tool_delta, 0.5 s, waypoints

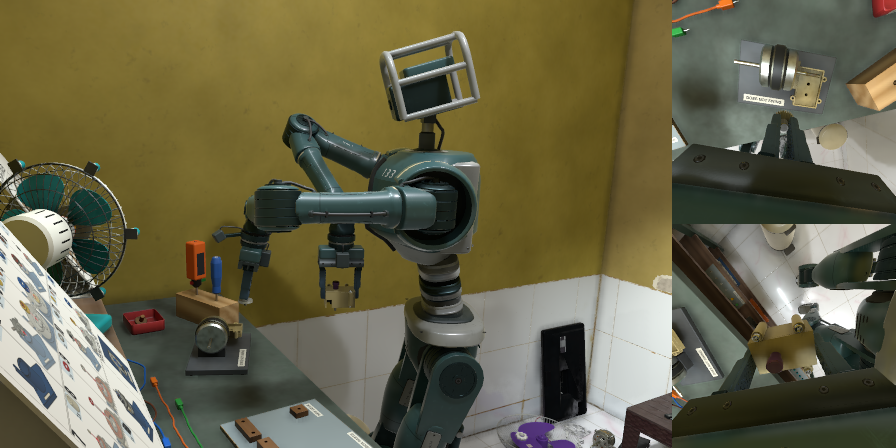R 22 449 1407, 0 100 0, 99 0 11, 73. L -208 438 1351, -17 99 0, -4 0 100, 11. Base. Camera 1440, 1 19 98, 100 -3 0

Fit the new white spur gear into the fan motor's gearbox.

R500500500500500500490 L531545557500501500498 B500500500
